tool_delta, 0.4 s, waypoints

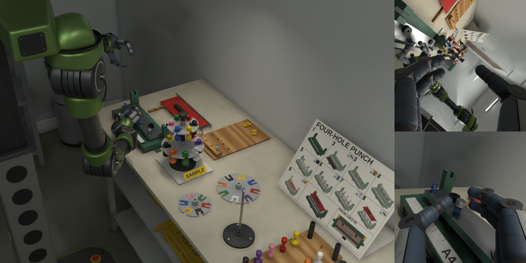R -262 1148 1739, 22 -4 98, 89 -41 -22, 24, tips 0 -21 145, 12 20 146, -12 20 146. L -292 981 1910, 71 31 -63, 54 -81 22, 46, tips 0 32 146, 12 -31 146, -12 -31 147. Base. Camera 2038, 1 58 81, 100 -2 0

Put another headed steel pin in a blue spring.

R523510501500500500501t500500500i500500500m500500500 L500500500500500500501t500500500i500500500m500500500 B500500500
